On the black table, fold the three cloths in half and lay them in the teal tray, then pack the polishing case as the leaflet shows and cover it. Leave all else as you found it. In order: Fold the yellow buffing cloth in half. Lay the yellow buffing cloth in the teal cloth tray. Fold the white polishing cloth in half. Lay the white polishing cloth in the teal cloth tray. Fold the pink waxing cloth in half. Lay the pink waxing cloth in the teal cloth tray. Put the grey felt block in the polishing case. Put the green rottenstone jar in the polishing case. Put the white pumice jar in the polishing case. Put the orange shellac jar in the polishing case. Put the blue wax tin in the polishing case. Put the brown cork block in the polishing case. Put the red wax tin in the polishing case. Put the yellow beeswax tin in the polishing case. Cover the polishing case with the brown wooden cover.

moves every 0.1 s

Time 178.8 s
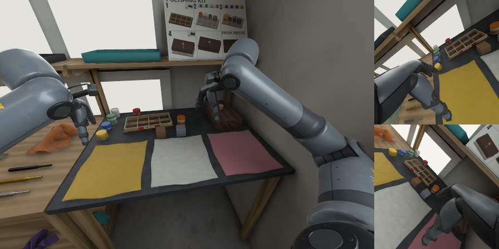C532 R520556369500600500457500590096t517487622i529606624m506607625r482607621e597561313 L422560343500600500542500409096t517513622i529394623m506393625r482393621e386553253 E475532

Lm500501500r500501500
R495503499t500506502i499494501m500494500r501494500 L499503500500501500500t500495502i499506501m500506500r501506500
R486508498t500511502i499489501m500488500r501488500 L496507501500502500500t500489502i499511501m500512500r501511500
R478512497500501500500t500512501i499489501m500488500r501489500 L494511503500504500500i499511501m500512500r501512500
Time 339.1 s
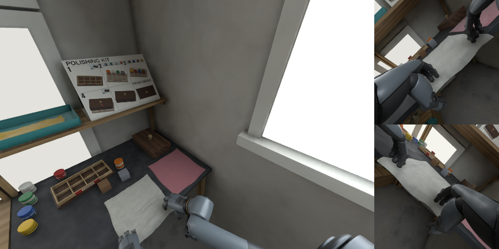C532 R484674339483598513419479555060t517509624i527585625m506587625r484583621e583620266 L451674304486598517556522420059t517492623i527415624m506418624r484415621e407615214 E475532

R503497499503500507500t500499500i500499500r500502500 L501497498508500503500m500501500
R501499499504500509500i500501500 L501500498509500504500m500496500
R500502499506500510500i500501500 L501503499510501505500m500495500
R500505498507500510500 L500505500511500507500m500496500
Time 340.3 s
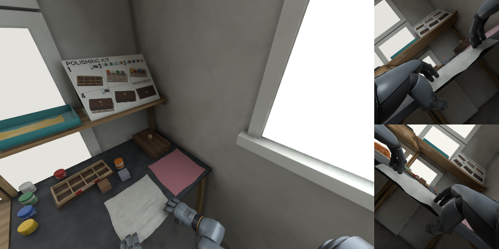C532 R481679338444574538439433542059t517509624i527585625m506585624r484585621e580622254 L449678306461573556542568440060t517491623i527415624m506415624r484415621e415620216 E475532

R495501503504500506500 L496501505506500504500
R493500506503500504500 L493500506504500503500
R492499508502500503500 L492499507503500502500
R492499508501500503500 L491498508502500502500
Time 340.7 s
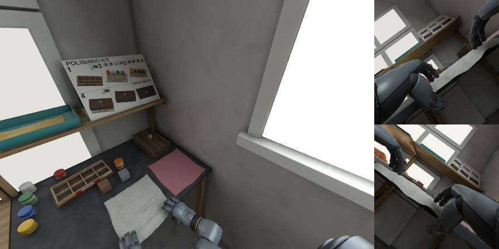C532 R478679341439568541444427538059t517509624i527585625m506585624r484585621e576623256 L447678309458567561539574445060t517491623i527415624m506415624r484415621e416620218 E475532

R493498507501500502500 L492499507502500502500
R496500504 L495499504
R499500502
L500500500
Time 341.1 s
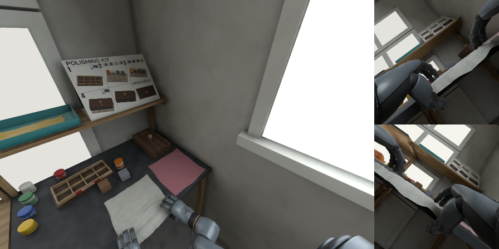C532 R476678343438566542445425538059t517509624i527585625m506585624r484585621e575624258 L445677311456565562538576446060t517491623i527415624m506415624r484415621e415620219 E475532

hold
Rt500503500i500497500m500497500r500498500 Lt500496500i500504500m500503500r500503500
R500499499501501501500t500505500i500495500m500495500r500495500 Lt500494500i499506500m500505500r500505500
R501499499502501502500m500495500 L501499500501499500500t500494500i499506500r500505500
R501498500t500504500i500495500m500495500r500495500 L501497499t500495500i499505500m500505500r500505500
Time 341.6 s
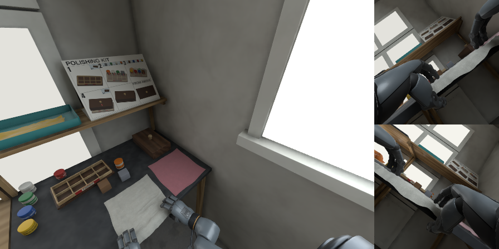C532 R477678342437565543447424537051t517513624i527581625m506581625r484581621e574624257 L445677311456565562538576447050t517486623i527420624m506420624r484419621e416620219 E475532

R500497501501500501500t500504500i500495500m500495500r500495500 L500497499t500496500i500505500m500505500r500505500
R499496501t500504500i500495500m500495500r500495500 L500497500t500497500i500505500m500505500r500505500
R500497500t500504500i500495500m500495500r500495500 L500497500t500497500i500504500m500505500r500505500
R501497499t500504500i500495500m500495500r501494500 L501497499t500501500i500504500m500505500r500505500
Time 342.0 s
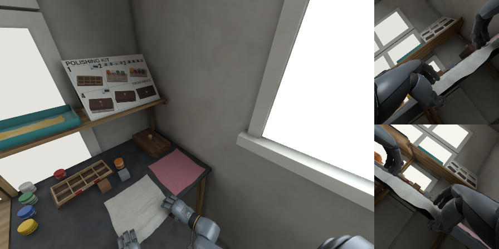C532 R477676343437564544447423536041t517517624i526575625m506574625r485575621e575624257 L445676310456565562538576447042t517484623i526426624m506426624r485425621e415620219 E475532

R502496499t500504500i500495500m500495500r501494500 L501497498i500504500m500504500r500505500
R502496499t500504500i500495500m500495500r501494500 L501497498i500504500m500504500r500505500
R502497499t500505500i500495500m500495500r501494500 L501497498i500504500m500504500r500505500
R501497499t500505500i499495500m500495500r501494500 L501497498i500503500m500504500r500505500
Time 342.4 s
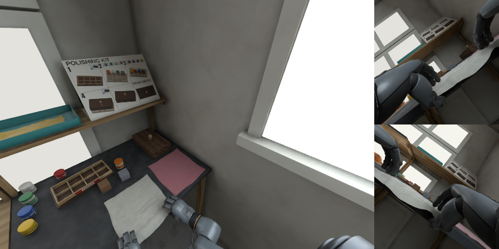C532 R477675342437564544447423536030t517522624i525568625m506568625r486567621e576624257 L445675310456565562538576447037t517485623i526431624m506431624r486432621e415619219 E475532

R501496499t500505500i499495500m500495500r501494499 L501497498i500503500m500505500r500505500
R502496498t500505500i499495500m500495500r501494499 L501497498i500503500m500504500r500505500
R502497498t500505500i499494500m500495500r501494500 L502497498i500503500m500505500r500505500
R502497499t500505500i499494500m500495500 L502497499i500503500m500505500r500505500
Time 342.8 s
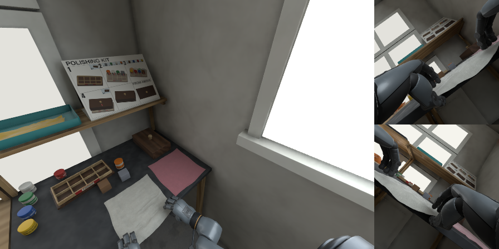C532 R478673342437564544447423536017t517528624i525562625m506562625r486560621e577623256 L446673309456565562538576447032t517485623i525435624m506437624r486438621e414619218 E475532

R501497499t500505500i499494500m500495500r500495500 L501497499i500503500m500505500r500505500
R501497499t500506500i499494500m500495500r500494500 L501497498i500503500m500505500r500505500
R502497499t500506500i499494500m500495500r500495500 L501497498i500504500m500505500r500505500
R502498498t500506500i499493500m500495500r500495500 L501499498i500504500m500505500r500505500
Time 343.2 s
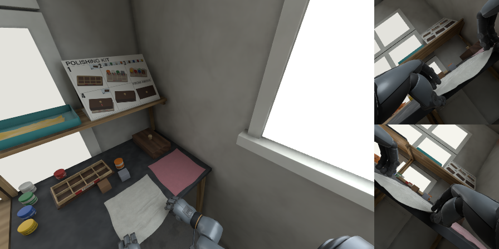C532 R479672341437564544447423536004t517535624i524554625m506555625r487553621e578623255 L446672308456565562538576447027t517485623i525438624m506443625r487444621e414619217 E475532

R502500498t500506500i499493499m500495500r501494500 L501500498i500504500m500505500r500506500
R501502499t500506500m500494500 L502502498i500504500m500505500r501506500
R501502499t500507500m500495500 Li500504500m500505500r500505500
Rt501508498i500495499m500498499 L501501499i500504500m500505500
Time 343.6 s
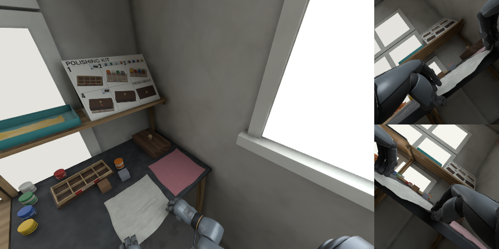C532 R479673341437564544447423536000t516537625i524552625m506550626r487547621e578623254 L447673308456565562538576447022t517485623i524443624m506449625r487451621e414619217 E475532

Rt502519493i499488495m500494497 Li500504500
Rt504529488i499482493m500491495 Li500504500
Rt504532486i499482492m500490495 Li500505500
Li500505500
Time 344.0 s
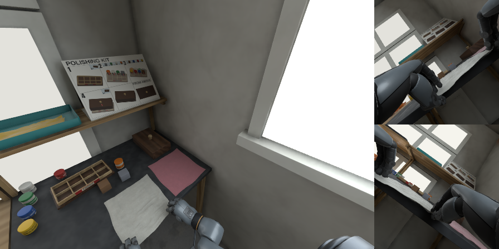C532 R479673341437564544447423536000t515539625i524549624m506550625r487547621e578623254 L447673307456565562538576447018t517485623i524448625m506453625r487452621e414619217 E475532

Lt500492500i500502500
Lt500484499i500504498m500502499
Lt500493500i500499500m500501500
Lt500493500i500501500m500499500
